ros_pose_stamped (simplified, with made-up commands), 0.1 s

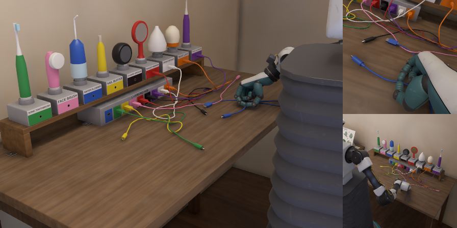R 346 -376 2, 8 40 -91, 98 -20 0, 0, tips 18 37 105, 19 52 107, 6 45 65, -10 42 57, -22 41 52. Base. Camera -22 953 533, 41 -83 -38, -90 -44 -1
pose: {position: {x: 0.3460, y: -0.3762, z: 0.0023}, orientation: {x: -0.756, y: -0.619, z: -0.164, w: 0.132}}
gripper: {position: 0.0000}
thumb: {thumb_x: 0.0176, thumb_y: 0.0369, thumb_z: 0.1053}
index: {index_x: 0.0194, index_y: 0.0518, index_z: 0.1071}
middle: {middle_x: 0.0064, middle_y: 0.0446, middle_z: 0.0646}
ring: {ring_x: -0.0103, ring_y: 0.0423, ring_z: 0.0574}
little: {little_x: -0.0221, little_y: 0.0410, little_z: 0.0523}
base: {forward: 0.0000, left: 0.0000, turn_left: 0.000}

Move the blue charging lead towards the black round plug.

pose: {position: {x: 0.3476, y: -0.3763, z: 0.0170}, orientation: {x: -0.757, y: -0.619, z: -0.163, w: 0.132}}
gripper: {position: 0.0137}
thumb: {thumb_x: 0.0176, thumb_y: 0.0259, thumb_z: 0.1073}
index: {index_x: 0.0174, index_y: 0.0678, index_z: 0.1081}
middle: {middle_x: 0.0064, middle_y: 0.0436, middle_z: 0.0736}
ring: {ring_x: -0.0103, ring_y: 0.0413, ring_z: 0.0624}
little: {little_x: -0.0211, little_y: 0.0401, little_z: 0.0559}
